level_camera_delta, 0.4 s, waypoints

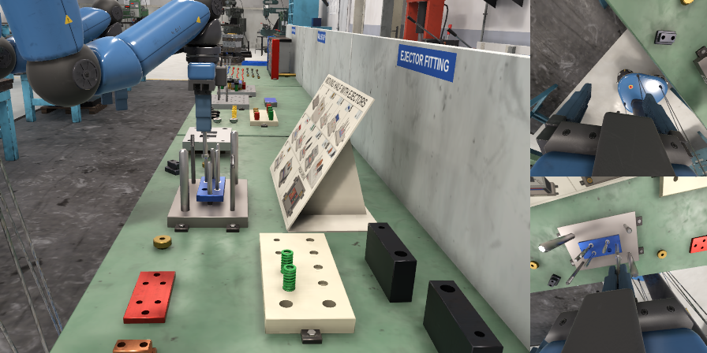R -118 203 957, 0 100 0, 4 0 -100, 7. L -391 216 1272, 0 100 0, 60 0 -80, 94. Base. Camera 398, 1 31 95, 100 -2 0

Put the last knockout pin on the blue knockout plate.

R495550530501500500493 L500500500 B500500500
